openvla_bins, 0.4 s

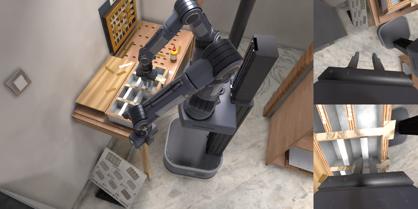R -54 -120 1237, 2 56 83, 93 29 -22, 17. L -49 167 888, 2 56 83, 72 -58 37, 40. Base. Camera 1879, -2 -56 -83

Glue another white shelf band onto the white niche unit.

127 131 135 128 128 128 26 128 128 128 128 128 128 92 128 128 128
